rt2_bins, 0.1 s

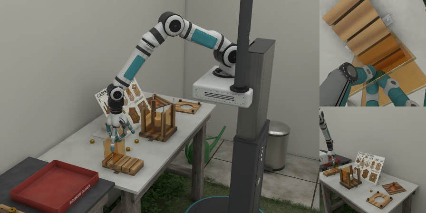R 462 435 152, 0 0 -100, 100 0 0, 1, tips 0 -7 146, 98 -32 140, 6 7 148, -6 7 147, -96 -31 142. Base. Camera -481 1839 1073, 41 -82 -41, -89 -45 -1

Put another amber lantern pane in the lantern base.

0 128 128 128 128 128 128 255 128 128 128 126 129 130 128 128 128 128 128 128 128 128 128 128 128 128
